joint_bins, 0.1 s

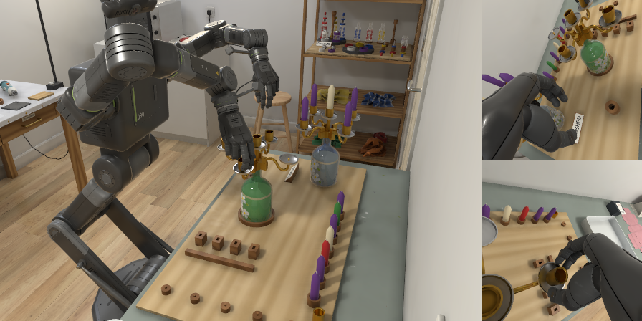R joints 132 20 -124 113 91 -81 131, 445 -113 1026, -1 5 -100, 68 -73 -5, 37, tips 15 20 124, 24 73 126, 6 72 126, -10 41 61, -22 40 55. L joints 135 78 -120 124 108 -59 -7, 378 258 1056, 0 0 -100, -64 77 0, 45, tips 15 -16 124, 24 -76 125, 6 -77 125, -10 -40 66, -22 -39 59. Torso joints 287. Base. Camera 805 -1046 1571, -32 82 -48, 93 36 -2

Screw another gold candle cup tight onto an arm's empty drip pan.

129 144 126 138 112 151 93 96 128 128 128 128 128 128 128 128 128 128 127 128 128 128 128 128 128 128 128 128 128 128 119 128 128 128 128 128 128 128 128 128 128 128 128 128 128 128 128 128 128 128
